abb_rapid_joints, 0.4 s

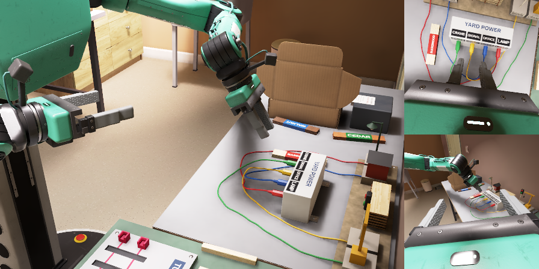R joints -3 52 3 136 -72 41 -47, 446 -188 317, 41 91 -7, 91 -40 10, 110. L joints 67 37 -76 110 40 -86 -108, 635 139 151, 54 4 -84, 4 -100 -2, 32. Torso joints 667. Camera 897 -744 645, -38 79 -49, 90 43 -1
T_ROB_R: MoveAbsJ [-2.7,51.8,3.0,135.9,-72.2,40.7,-47.1], vmax, fine, tool0;
T_ROB_R: g_MoveTo 110.0;
T_ROB_L: MoveAbsJ [66.5,36.6,-76.3,110.0,40.4,-86.2,-108.1], vmax, fine, tool0;
T_ROB_L: g_MoveTo 31.9;
Set_torso [666.5];

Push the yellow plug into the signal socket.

T_ROB_L: MoveAbsJ [66.9,36.7,-76.0,110.9,41.0,-87.2,-107.7], vmax, fine, tool0;
